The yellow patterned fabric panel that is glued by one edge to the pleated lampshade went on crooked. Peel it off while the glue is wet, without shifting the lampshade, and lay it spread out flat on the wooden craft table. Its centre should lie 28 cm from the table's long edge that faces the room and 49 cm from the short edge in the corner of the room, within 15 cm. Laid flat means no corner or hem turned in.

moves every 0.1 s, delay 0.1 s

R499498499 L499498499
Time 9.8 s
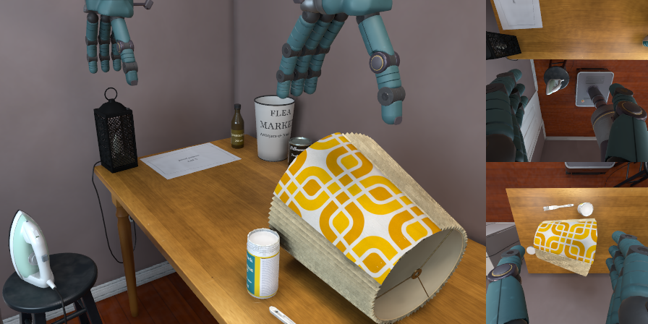C523 R547544443501600500445501583202t500381732i537616735m500616735r463616735e467428369 L412552552499600500556500417202t500620732i537383734m500383734r463383734e341408487

Ri500504499r500504499
Ri500517493r500517493
Ri500528487r500528487
Ri500537478r500537478
Ri500527482r500527482
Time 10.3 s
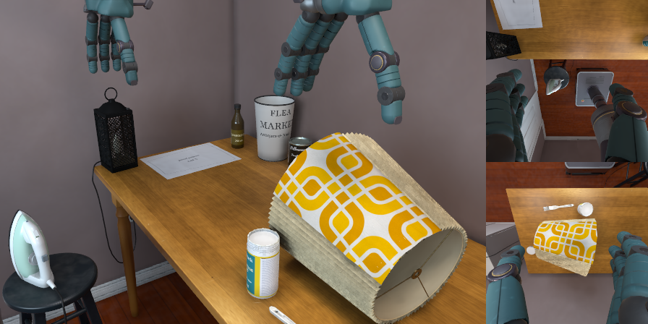C523 R547544443501600500445501583202t500381732i537632729m500616735r463632729e467428369 L412552552499600500556500417202t500620732i537383734m500383734r463383734e341408487

Ri500520485r500520485
Ri500511491r500511491
hold
Ri500501499r500501499
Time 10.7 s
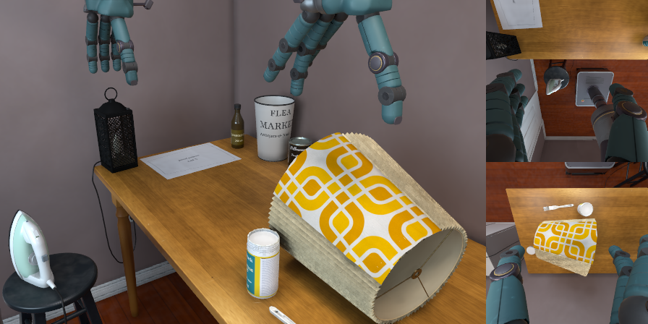C523 R547544443501600500445501583202t500380732i537663708m500616735r463663708e467428369 L412552552499600500556500417202t500620732i537383734m500383734r463383734e341408487

Ri500502498r500502498 Li500497499r500497499
Li500483493r500483493
Li500472487r500472487
Li500463478r500463478
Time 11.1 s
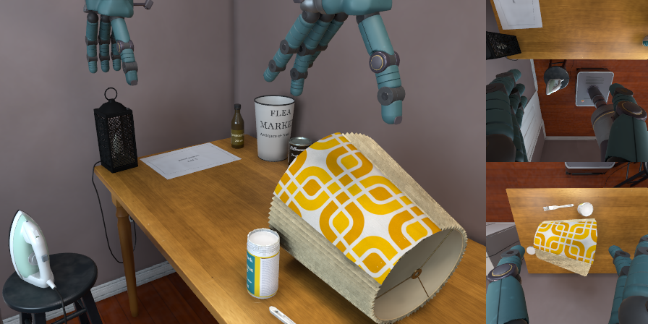C523 R547544443501600500445501583202t500381732i537662709m500616735r463662709e467428369 L412552552499600500556500417202t500620732i537378733m500383734r463378733e341408487

hold
Li500480484r500480484
Li500489491
hold
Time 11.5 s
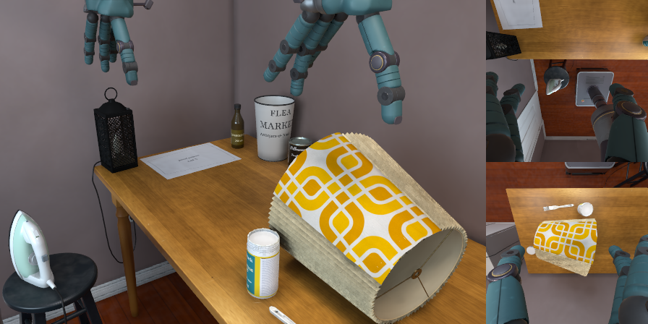C523 R547544443501600500445501583202t500381732i537662709m500616735r463662709e467428369 L412552552499600500556500417202t500620732i537342712m500383734r463342712e341408487

Ri500502498r500502498 Lt500499500m500501500
R501500497500502500500t500506500m500494500 L505498495500502500500t500494500m500506500
R504502495501505501500t500512500m500489500 L514498490501505500500t500488500m500512500r500499500
R507505492501509502500t500511500i500503497m500489500r500503497 L527498484501509499500t500489500m500512500
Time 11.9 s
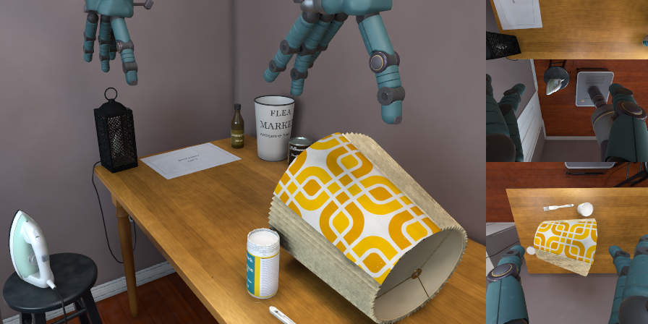C523 R547544442501600500446501584202t500382732i537661710m500615735r463661710e467428369 L413552552500600500555500416202t500618732i537335706m500385735r463336706e341408487

R511507490501512503500t500509499m500489499 L537498478502513499500t500490500m500511500
R513509489502515504500t500507499m500489499 L544498474502515499500t500493500m500511500
R514510488502516504500t500506500m500489500 L548498472502516499500t500494500m500511500
R513511487502516504500t500507500m500488500 L548498472502516499500t500494500m500511500
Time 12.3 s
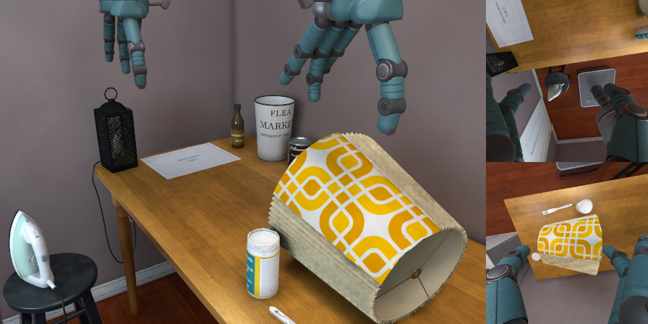C523 R551547440497600502461497592175t500395732i537660711m500599734r463660711e470432369 L427552544501600502539501408176t500605733i537336706m500401735r463335706e347408486

R512509488502516503500t500507500m500487500 L548498472502517499500t500493499m500511500
R512509488502516503500t500508500m500488500 L547498472502517498500t500492499m500511500
R513509488502516503500t500508500m500488500 L546498473502516498500t500492499m500511500
R512510488501515504500t500508499m500487500 L547498472501516498500t500492500m500512500
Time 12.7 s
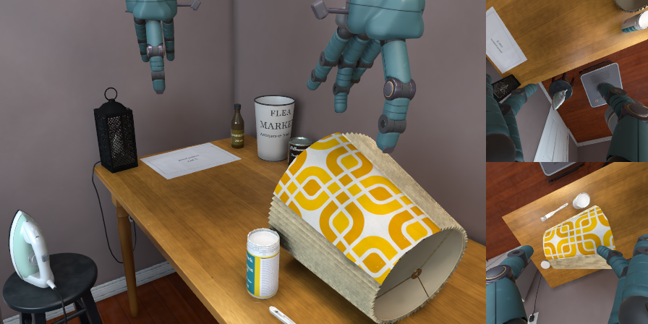C523 R557552435492599506484493599152t500403732i537660711m500584734r463660711e475437368 L448552533501600504515504401154t500597732i537336706m500415735r463335706e358410485

R513510488501515504500t500509499m500488500 L547499472501516498500t500491500m500512500
R512511489502516504500t500509500m500488500 L547499473502516498500t500491500m500512500
R512511488502516503500t500510500m500488500 L547499474502516497500t500490500m500512500
R512511488502516503500t500510500m500488500 L547499473501517497500t500490500m500512500
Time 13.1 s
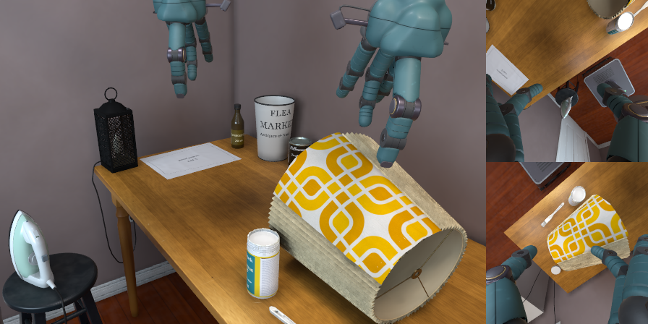C523 R564558430487599511512490599125t500414732i537660711m500568734r463660711e480444366 L471553520504600506488506401127t500586732i537336706m500430735r463335706e373415483

R512511489503516502500t500511500m500488500 L546500473501517497500t500490500m500512500
R512511489503516502500t500511500m500488500 L546500474501516497500t500490500m500512500
R511510488504515501500t500511500m500488500 L546500474501516496500t500490500m500512500
R511511488504515501500t500510500m500488500 L546501475501516496500t500490500m500512500
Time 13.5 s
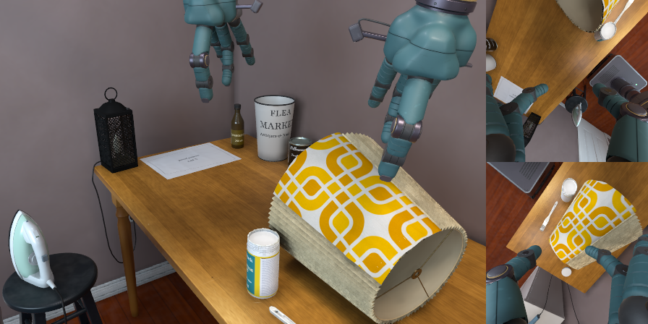C523 R569562426487598517533488594102t500424732i537660711m500555734r463660711e483447363 L489553510507600506467508406105t500576732i537336706m500443735r463335706e383419482

R511511489504516500500t500512500m500488500 L546501474500516496500t500489500m500512500e530522502
R510512489504516501500t500512500m500488500 L546501475500516496500t500488500m500512500e531524502
R510512489504516501500t500512500m500488500 L546501476501516496500t500488500m500512500e532524499
R511512488504516501500t500512500m500490500 L546501475501516496500t500488500m500512500
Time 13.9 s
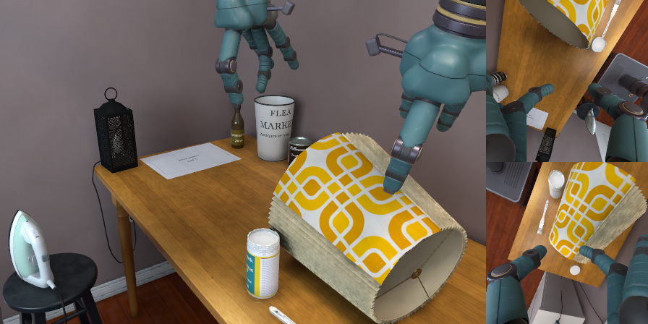C523 R575569421490596526557484581072t500439732i537660711m500539734r463660711e485448357 L512554497511599504443510419075t500563732i537336706m500459735r463335706e399429481

R511512489504516501500t500512500m500495500 L547501474500516496500t500488500m500506500
R510512489504516500500t500512500m500497500 L546502475500517496500t500488500m500505500
R511512489504516500500t500512500 L546502476501516496500t500488500m500502500
R510511490504515501500t500512500 L545502476501516495500t500487500
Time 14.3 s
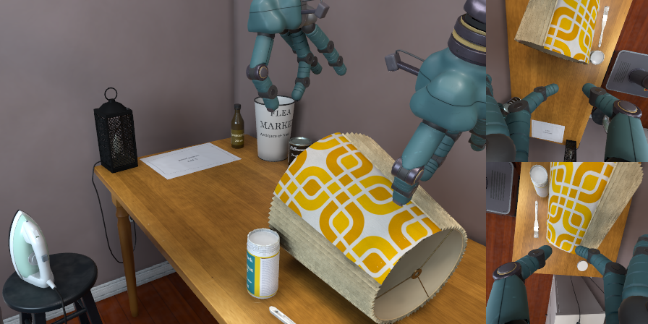C523 R580575416495594533573481566053t500451732i537660711m500532734r463660711e486449353 L530555487514599501426511433055t500551732i537336706m500468735r463335706e409438479

R510511490504515501500t500512500 L544501477501515495500t500487500
R507510492503513500500t500502499m500494498r500504497 L537501481500513496500t500497499i500501501m500504499r500501501
R505507493502509500500t500508497i500499500m500483495r500499500 L528500485500509497500t500492497i500507506m500515495r500505504
R502502496501505500500t500504500i500504496m500501500r500504496 L516500492500505497500t500496500i500500501m500499500r500501500
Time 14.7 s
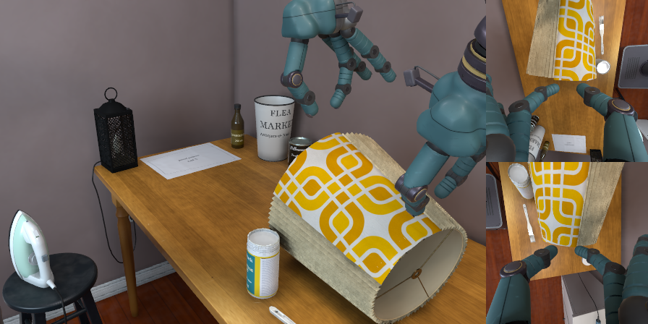C523 R585580412502592538586479547039t500463732i537660711m500530734r463660710e486450349 L549557477516599498414513451040t500538732i537336706m500470735r463335706e423452473

Rt500507499i500503497m500496499r500499500 L505499498501502497500t500494499i500502502m500505498r500501501
Rt500498502i500509492m500510503r500504497 Lt500490498i500509507m500509497r500509507
Rt500499501i500507493m500502501 Lt500500501i500498498m500495502r500498499
Rt500499501i500504496m500506502 Lm500491503
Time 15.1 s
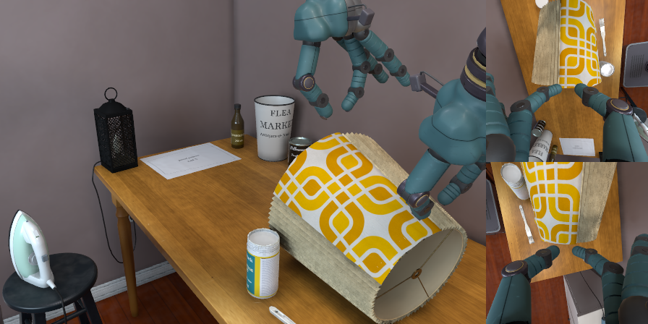C523 R586581411503592539588479543029t500467731i537657713m500525733r463662708e486450348 L554557475518598497411515456026t500532730i537340710m500478732r463339709e426455471

Ri500506494 Lt500504502
R499498500i500504497
R498497501i500508493 L497496502r500498498
R497496502i500506494
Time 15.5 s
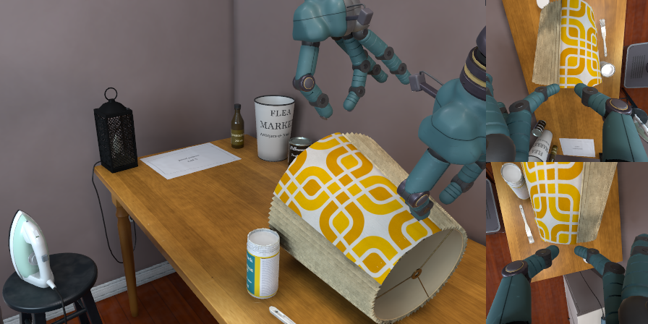C523 R586581411503592539588479543035t500466732i537657713m500530735r463664707e486451348 L554557475519598497412516456035t500533732i537336707m500470735r463338709e425455472

Ri500504496 Lr500497497
hold
hold
R499503502 L499504500r500496496
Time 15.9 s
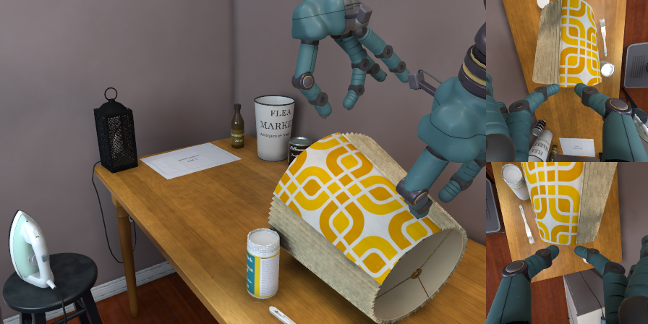C523 R586581412503592539587479543036t500466732i537664707m500530735r463664707e486450348 L553556475519598497412516456035t500533732i537336707m500469735r463339709e425454472

R499508506 L499510501
R499515510 L500518502
R500519513 L501523503
R500522514 L501527503
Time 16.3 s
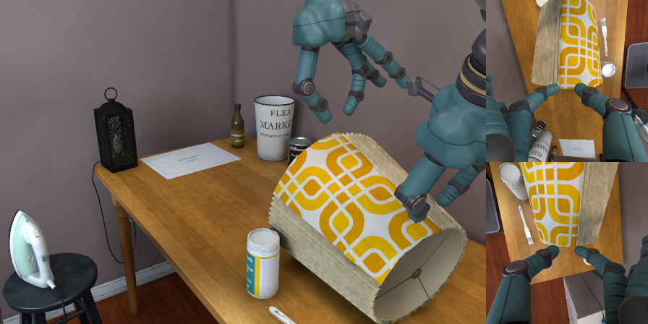C523 R586585414503592539588479544036t500466732i537664707m500530735r463664707e488453350 L554561475519598497412516456035t500533732i537336707m500469735r463339710e426456472

R500521513 L501526503
R499514508 L500517501
R498507503 L498509500500500500500
R498502500 L498502499
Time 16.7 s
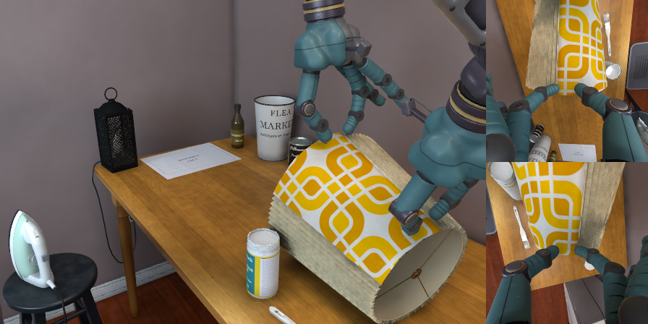C523 R587594419502592539588479544036t500466732i537664707m500530735r463664707e491459353 L555572477518598497412515456035t500533732i537336707m500469735r463339710e429461473

R497503499 L497502500
R498503500 L498503500
Rt500502500m500498500 Lt500498500m500503500r500497497
R500499501500500501500t500503499i500499501m500495499r500499500 L499499500499500500500t500497499i500501501m500505498r500498498
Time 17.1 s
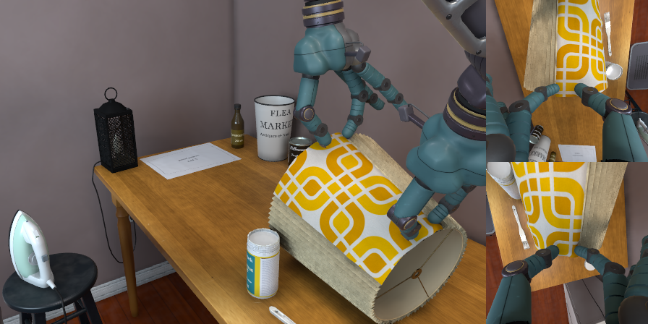C523 R587596419503592539587479543035t500466732i537664707m500530734r463664707e491460353 L555574476518598497412515456035t500533732i537336707m500469735r463339710e429462473

Rt500505499i500494505m500492498r500496503 L500498501499500501500t500491498i500507506m500513496r500501501
R501498501499500502500t500506498i500491508m500491497r500495504 L501498501t500484494i500510508m500524491r500504504
R501497501t500506498i500490508m500491497r500491507 L501498501499500501500t500500501i500498499m500498502r500495495
R501497502499499502500t500506499i500491507r500491507 L500497501t500503501m500494503
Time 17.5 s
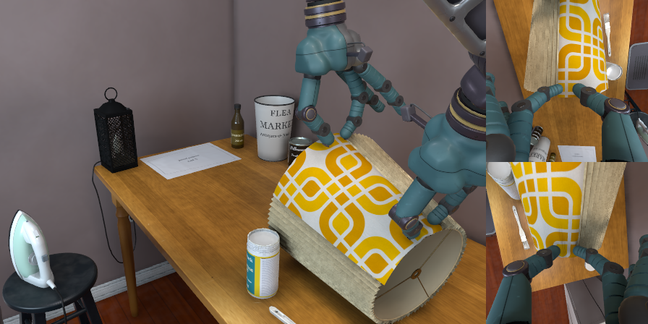C523 R587596419502592539588480543028t500469731i537659711m500525733r463661709e492461354 L556574477517598496411514456018t500526730i537342711m500481731r463342712e430464473

R501498502m500494499r500491507 L500498502500499501500t500501501i500497498m500498502r500497497
R500498502499500502500t500501500i500496503m500498500 L500499502500499501500t500497500i500503502m500502500r500504503
R500498501498500501500i500499500m500499501r500499501 L500499502499500501500t500496499i500504504m500504499r500508507
R501498501498500501500t500501500i500502499m500499500r500502499 L500498502499500501500t500495499i500504503m500504499r500508507
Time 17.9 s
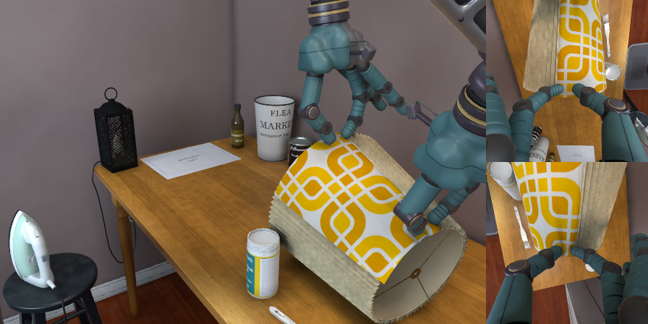C523 R588596420499593538588483544018t500474730i537651717m500520732r463651717e493464356 L557574477516599496412512455018t500527731i537339710m500480732r463339709e432467472

R501497501499500501500t500502500i500502498m500498500r500502499 L500497502t500495499i500508506m500505499r500509507
R501497500499499502500t500503500i500501500m500496499r500499500 L501497501500500501500t500495499i500507505m500505499
R501496500t500504500i500498501m500495499r500498501 L500498500500500502500t500495499i500508506m500506499r500505504
R502497502499500501500t500504499m500495499r500498501 L500497501t500503502i500489491m500495503r500486489
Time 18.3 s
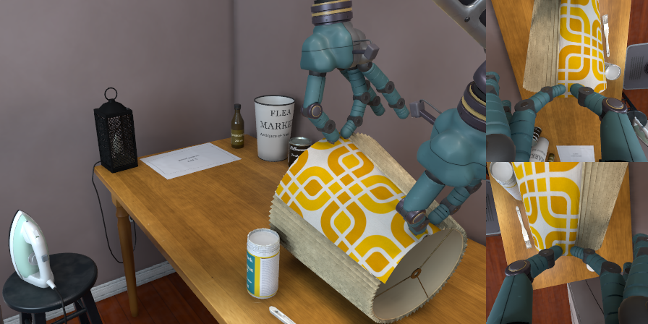C523 R589595420496593536588486545015t500475730i537652716m500518732r463651717e494468358 L558573477514599494411510455006t500521730i537348716m500486731r463350718e435473470

R501497502499500501500t500504499i500497502m500495499r500499501 L500497501499500501500t500500503m500497504
Rt500505499m500494499r500498502 Lt500500502m500498503
R499496500500500500500t500505499i500498502m500494498r500498502 L498498500t500497501m500502501
Rt500506499i500497502m500493498r500497502 L497497499t500495500m500505500r500499499
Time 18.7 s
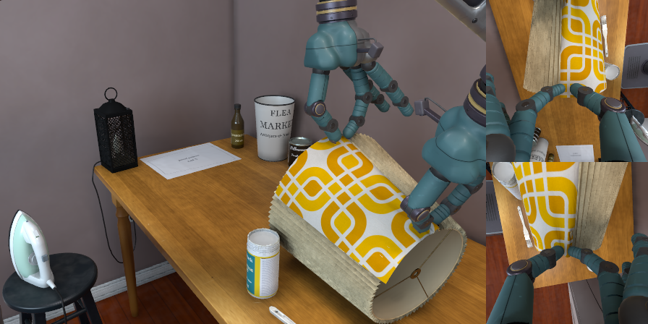C523 R590595420495594535588488546006t500479730i537649718m500514731r463650718e495469360 L559573478512599494411508455009t500521732i537337708m500484734r463337708e436476469

R498497500t500506499i500497502m500493498r500497502 Lt500495500m500505500
R498497500t500506498i500497502m500494498 Lt500495500m500505500
Rt500506498i500498501m500492497r500497501 Lt500495500
Rt500507498i500497502m500491497r500497502 Lt500497499m500504498
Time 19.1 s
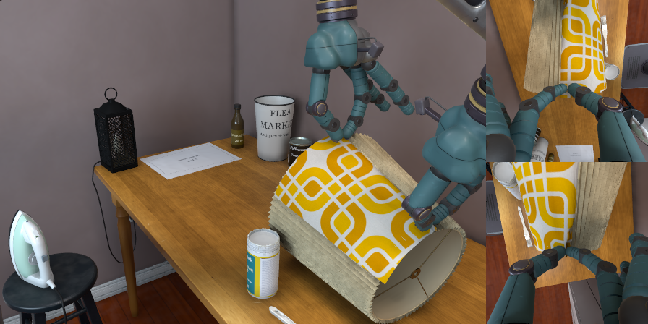C523 R590595420494594535588488546000t500483729i537646720m500509730r463647720e495469359 L559573478512599494411508455000t500516732i537336707m500489735r463337708e436475469

Rt500508497i500497502m500490496r500497502 Lt500488495i500506505m500518492r500502502
Rt500509497i500497502m500489496r500498502 Lt500492497i500510508m500513495r500514511
Rt500510497i500497502m500487495r500497502 Lt500498499i500510508m500504499
R497497500t500511496i500497502m500486494r500497502 L496498499t500499499i500510508m500503499r500510508
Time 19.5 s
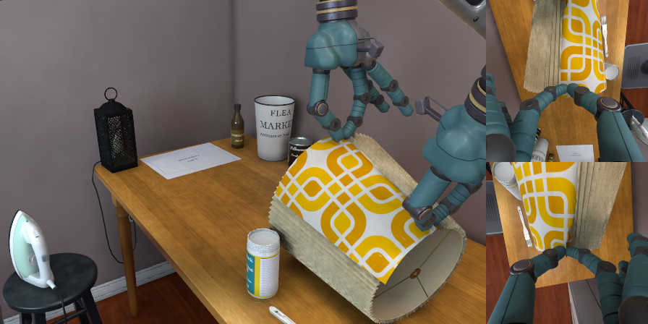C523 R590595420495594535588488546000t500483730i537643723m500509731r463643723e495469359 L559573478512599494411508455000t500514732i537343712m500491734r463347716e436476469

Rt500512495i500497502m500484493r500497501 Li500510507r500498499
Rt500513495i500497502m500483493r500497502 Li500511507r500493495
R498497500i500497501m500482492r500497501 L497497500t500498499i500507504m500503499r500494495
Rt500514494i500497501m500481491r500497502 Li500502502r500495496
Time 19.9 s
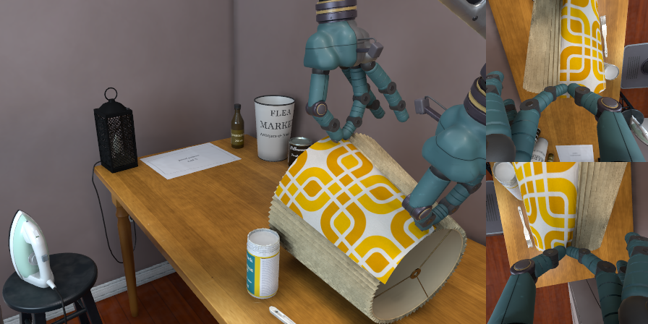C523 R590594420495594535588488546000t500484730i537640725m500509731r463639725e495469359 L558573477512599494411508455000t500515732i537354720m500490734r463353721e436475469

Rt500515493i500497501m500479490r500497502 Li500499500r500496497
Rt500516493i500498501m500478490r500497502
Ri500497502m500478489r500497502 Lr500495496
Rt500517492i500497502m500477488r500497501
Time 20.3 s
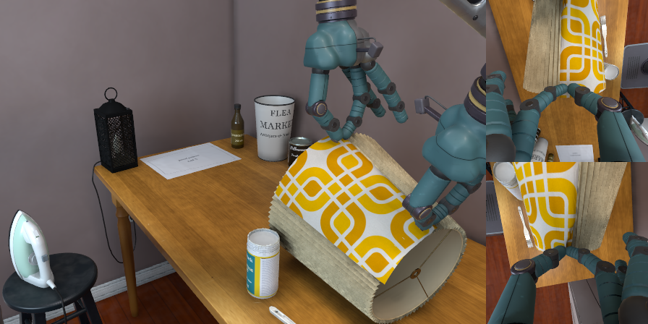C523 R590594420495594535588488546000t500484730i537636726m500508731r463636727e495469359 L558573477512599494411508455000t500515732i537355722m500490735r463349718e436475469

Rt500518492i500497502m500476488r500497501
Ri500497502m500475487r500497501
Rt500519491i500497501m500474486r500497501 L497496500m500502499
Rt500520491i500497501m500473486r500497501 L497494500
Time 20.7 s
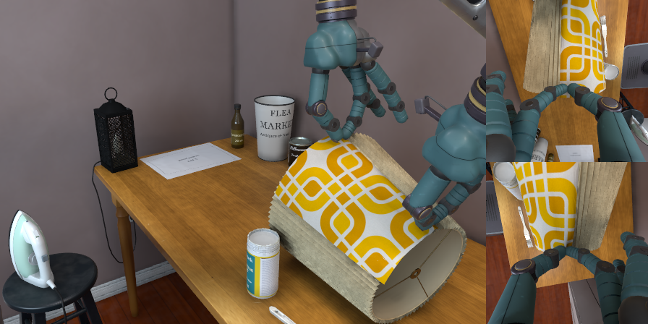C523 R590594420495594535588488546000t500485730i537631729m500508731r463631729e495469359 L558573477512599494411508455000t500515732i537355722m500490735r463351719e436474469

Ri500497501m500472485r500497502 L497492500
Rt500521490i500497501m500471484r500497502 L497492500t500500499i500499499m500501499r500494495
Rt500522490i500497502m500470484r500497502 L495493499501500499500t500507500i500492494m500493500r500493495
Ri500497502m500469483r500497501 L493494498502500498500t500515500i500484488m500483500r500488490
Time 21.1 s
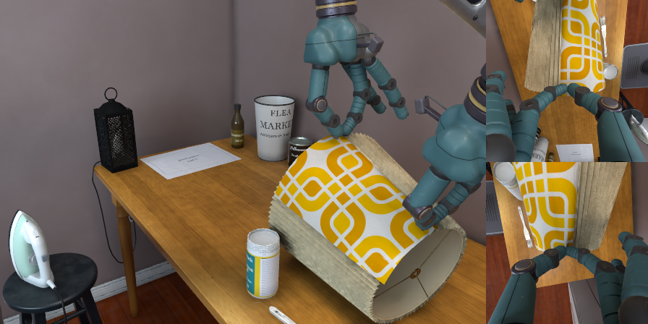C523 R590594420494594535588488546000t500485730i537628730m500508731r463628731e495469359 L558570477512599494411508455000t500516731i537354720m500489734r463350718e435472469

Ri500497501r500497501 L492494496502501496500t500518500i500483487m500479500r500491492
L491493496502501496500i500488490r500491492
Ri500498501 L490492497501501496500t500508500r500494494
L491492496501501497500t500503500
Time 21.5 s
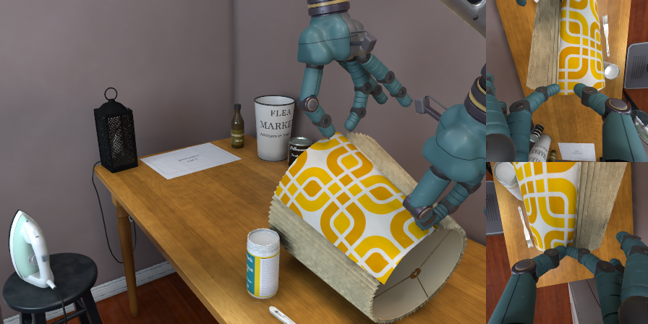C523 R590594420494594535588488546000t500485730i537625732m500508732r463625732e495469359 L556569476517598497411514456035t500532732i537338708m500470734r463339709e430463471

L492494497501501497500r500498498
L494495497t500499500m500501500
hold
hold
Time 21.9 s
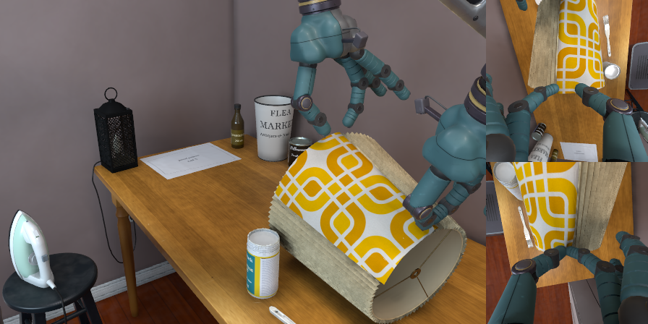C523 R590594420494594535588488546000t500485730i537624732m500508732r463625732e495469359 L554567475521598498412518457037t500534732i537336707m500469734r463336706e425455473

L498499500500500500500
hold
hold
L499501502
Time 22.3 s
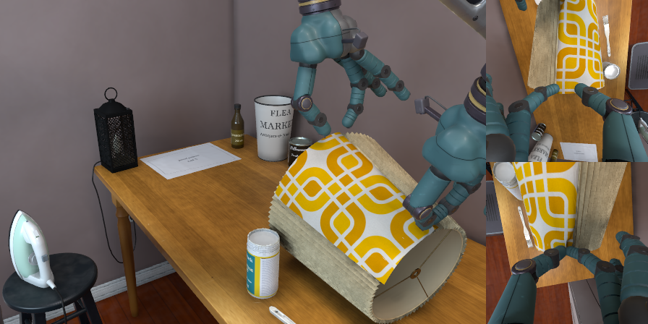C523 R590594420494594535588488546000t500485730i537624732m500508732r463625732e495469359 L554567475521598498412518457036t500533732i537336706m500469734r463336706e425455473

L500507504
L500512505
L500513504
L499509502e506514503
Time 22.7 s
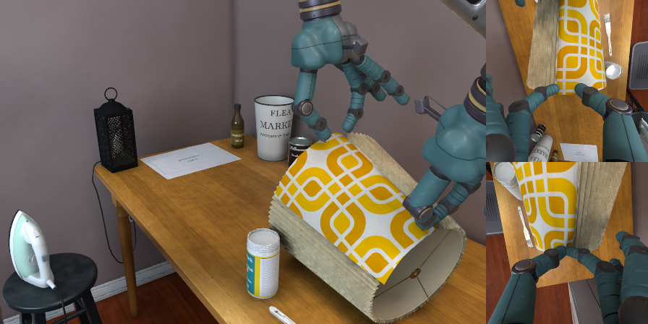C523 R590594420495594535588488546000t500485730i537624732m500508732r463625732e495469359 L554571476520598498411518457036t500533732i537336706m500469734r463336706e426457473

L498505501e505512503
L498502500
L498503500
L498502500
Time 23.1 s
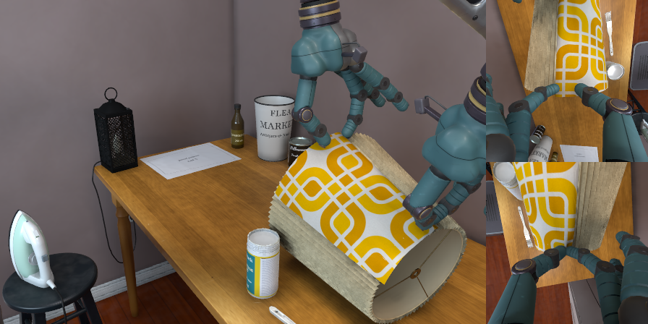C523 R590594420495594535588488546000t500485730i537624732m500508732r463625732e495469359 L555574476521598498411518457036t500533732i537336706m500469734r463336706e427460474

L498501500t500498500m500502500
L499499500t500497499i500501501m500505499r500501501
L500498501499500501500t500490497i500506506m500516495r500507506
L500497501t500481493i500509508m500528489r500510508
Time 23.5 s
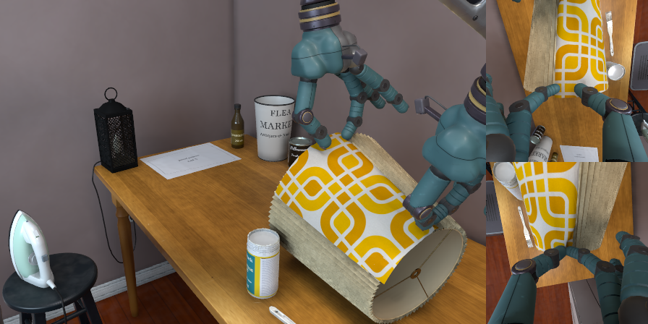C523 R590594420495594535588488546000t500485730i537624732m500508732r463625732e495469359 L555575476521598498411518457032t500532731i537337707m500471734r463336707e427460474

L500498502499499501500t500484495i500510508m500523492r500510508
L500499503500499501500t500488496i500509507m500516494r500510508
L501498502500500501500t500496500i500510507m500500501r500510507
L501497501500500501500t500497501i500511507m500500502r500511507
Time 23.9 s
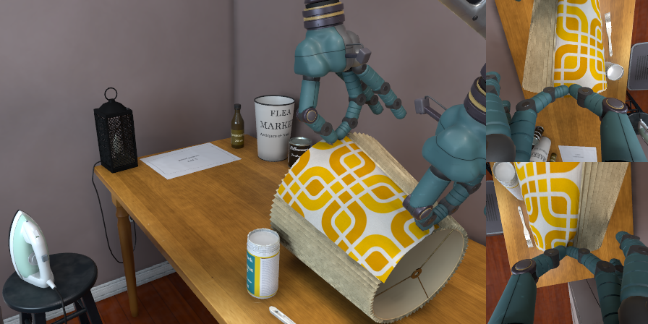C523 R590594420495594535588488546000t500485730i537624732m500508732r463625732e495469359 L556575477518598497411515456000t500519727i537348716m500492727r463349717e429463474

L500497501t500505505i500487489m500490508r500485489
L500497501499500501500t500504504m500491507
Rt500522489 L500496501499500501500t500502503m500495505
L500498501t500498501
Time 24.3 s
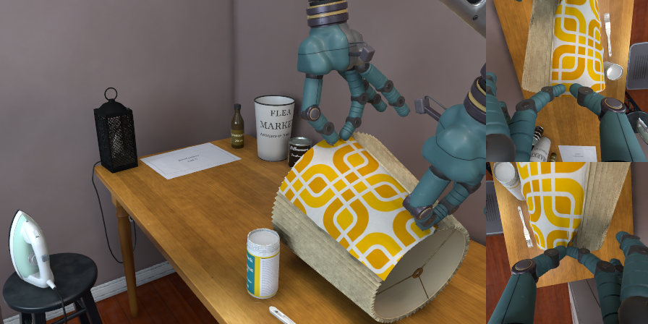C523 R590594420495594535588488546000t500485730i537624732m500508732r463625732e495469359 L557574477517599496411513456010t500521731i537339709m500483734r463338709e431466473

L500498500500499501500t500497499i500499500m500506498r500500499
L500497500499499501500t500495499i500505505m500509497r500503502
L500497501499500501500t500496500i500499500m500504500r500499498
L500498501t500497501i500499499m500502501
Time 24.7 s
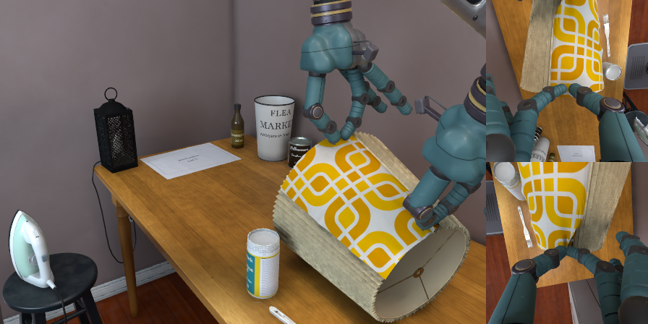C523 R590594420495594535588488546000t500486730i537624732m500508731r463625732e495469359 L558574477515599495411511455000t500518731i537338709m500489733r463343713e433469472

L499498500t500497501m500501502
L498496499t500496501m500504501
Lt500495500m500505500r500492493
Lt500494500m500506500
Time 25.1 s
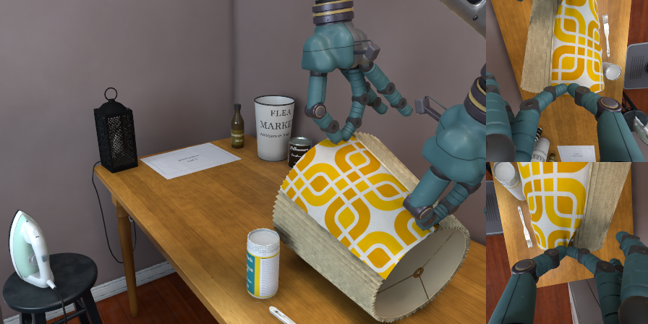C523 R590594420495594535588488546000t500486730i537624732m500508731r463625732e495469359 L558574477514599495411511455000t500515732i537339710m500490735r463344713e434471471

Lt500493499m500505499
Lt500494497i500497497m500509496
Lt500484493i500501501m500525488r500501500
Lt500475487i500506505m500538479r500506505
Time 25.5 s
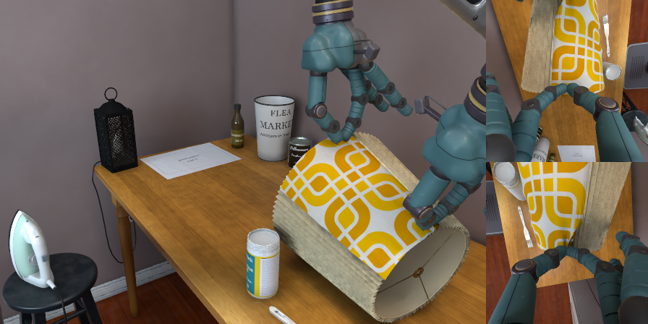C523 R590594420495594535588488546000t500486730i537624732m500508731r463625732e495469359 L558573477514599495411511455000t500513733i537340710m500490736r463339710e434471471

Lt500472485i500510508m500543475r500510508
Lt500472486i500512509r500509506
Li500510508m500542476r500507505
Li500511507r500503502
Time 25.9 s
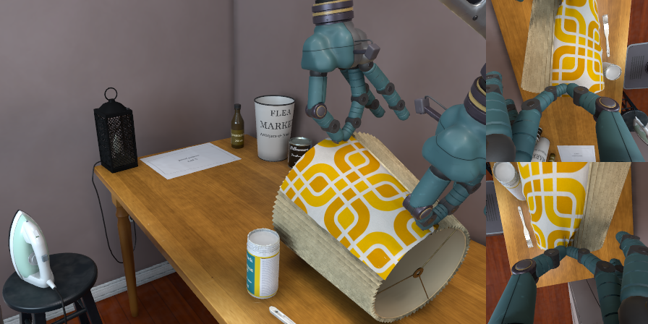C523 R590594420495594535588488546000t500486730i537624732m500508731r463625732e495469359 L558573477514599495411511455000t500512732i537351719m500491736r463356723e434471471

Li500509506r500499499
Lr500498499
Li500507504
Li500505503
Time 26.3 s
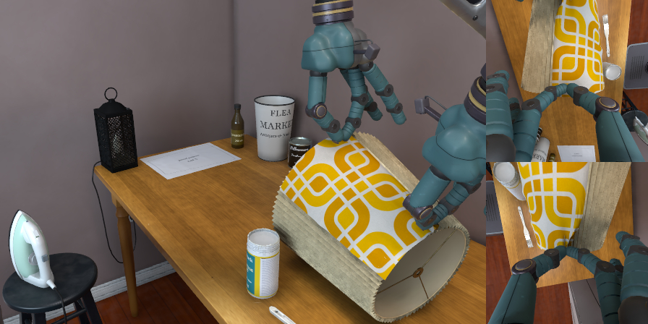C523 R590594420495594535588488546000t500486730i537624732m500508731r463625732e495469359 L558573477514599495411511455000t500512732i537360725m500491736r463361727e434471471

Lr500497498
Li500503502
Li500502501
hold
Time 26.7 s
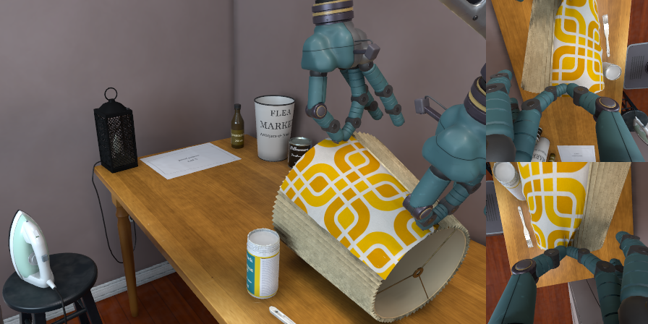C523 R590594420495594535588488546000t500486730i537624732m500508731r463625732e495469359 L558573477514599495411511455000t500512732i537366729m500491736r463360726e434471471

hold
Li500501500
hold
Li500502501
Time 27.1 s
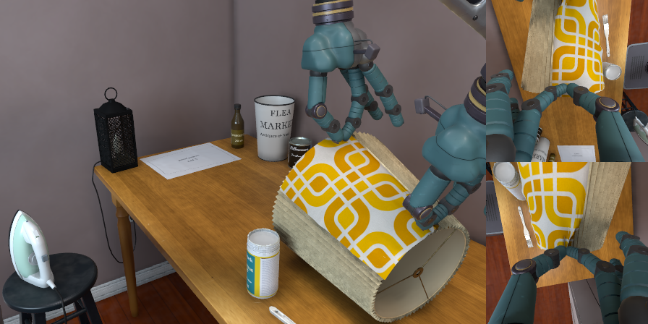C523 R590594420495594535588488546000t500486730i537624732m500508731r463625732e495469359 L558573477514599495411511455000t500512732i537368729m500491736r463360726e434471471

Li500503501
Li500504501
Li500503501
Li500504502
Li500504502
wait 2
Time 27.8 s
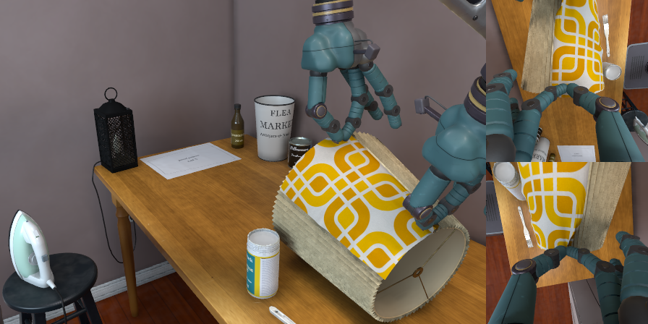C523 R590594420495594535588488546000t500486730i537624732m500508731r463625732e495469359 L558573477514599495411511455000t500512732i537375732m500491736r463360726e434471471

Li500501500
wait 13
Lt500500499i500483491m500499499r500489492
Lt500501499i500473485r500484488
Lt500485493i500480489m500525488r500487490
